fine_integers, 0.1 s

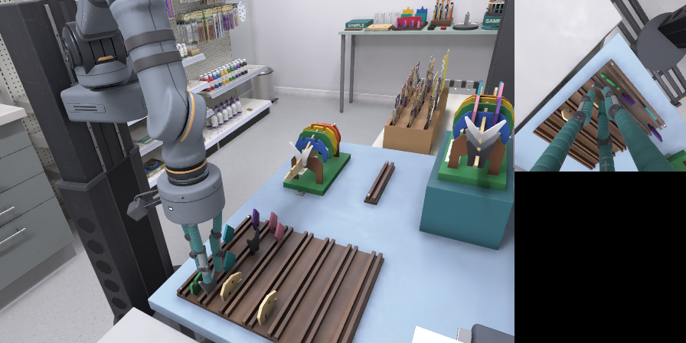R 424 -344 875, -1 0 -100, -97 23 1, 21. Base. Camera 696 -759 1342, -31 81 -49, 95 30 -9
42411,-34357,87489,19425,-24606,-43,2125,0,0,0

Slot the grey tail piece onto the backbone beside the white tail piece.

42417,-34373,86252,19464,-24583,-22,2122,-3,-10,-5
